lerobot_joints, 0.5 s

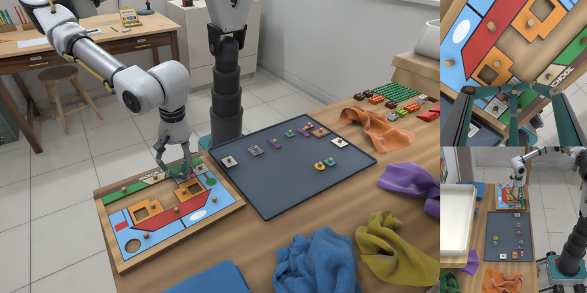R joints 37 77 -56 101 -104 74 11, 404 -412 752, -2 0 -100, -98 -20 2, 9, tips 0 -9 198, 9 6 199, -11 6 199. Torso joints 349. Base. Camera 912 -582 1288, -66 39 -64, 52 86 -1
{"j1.pos": 37.5, "j2.pos": 77.0, "j3.pos": -55.6, "j4.pos": 101.2, "j5.pos": -104.5, "j6.pos": 74.4, "j7.pos": 10.9, "grip.pos": 5, "thumb_x.pos": 0.0, "thumb_y.pos": -9.3, "thumb_z.pos": 198.1, "index_x.pos": 9.1, "index_y.pos": 6.4, "index_z.pos": 198.7, "middle_x.pos": -10.5, "middle_y.pos": 6.1, "middle_z.pos": 198.9, "t1.pos": 349.4, "forward.pos": 0.0, "left.pos": 0.0, "turn_left.pos": 0.0}

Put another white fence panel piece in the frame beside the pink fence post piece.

{"j1.pos": 39.3, "j2.pos": 77.2, "j3.pos": -54.5, "j4.pos": 104.3, "j5.pos": -103.9, "j6.pos": 77.9, "j7.pos": 13.4, "grip.pos": 9, "thumb_x.pos": 0.0, "thumb_y.pos": -14.4, "thumb_z.pos": 198.8, "index_x.pos": 12.7, "index_y.pos": 8.2, "index_z.pos": 198.8, "middle_x.pos": -13.7, "middle_y.pos": 8.1, "middle_z.pos": 199.0, "t1.pos": 349.4, "forward.pos": 0.0, "left.pos": 0.1, "turn_left.pos": 0.0}
